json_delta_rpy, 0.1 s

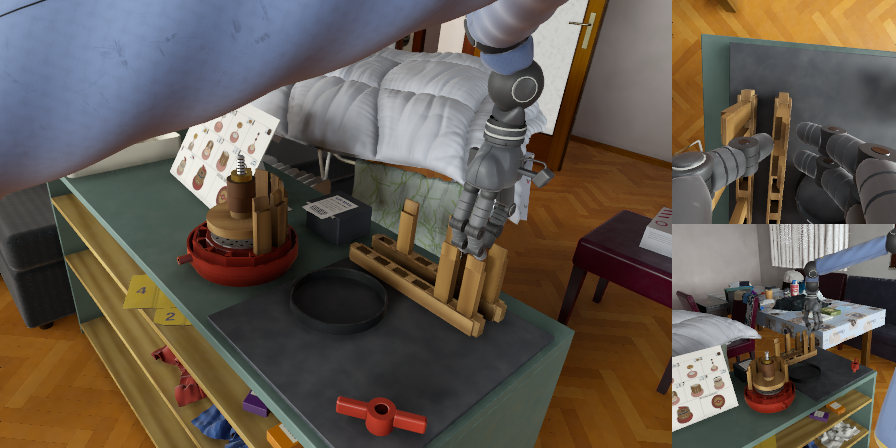R 895 -228 191, 0 0 -100, -100 -7 0, 20, tips 0 -22 176, 15 21 178, -15 21 178. Base. Camera 229 -636 600, 57 68 -47, 78 -62 6

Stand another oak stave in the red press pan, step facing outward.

{"arm": {"position": {"x": 0.0, "y": -0.8, "z": -3.0}, "rotation": {"roll": 0.0, "pitch": 0.0, "yaw": -0.2}}}
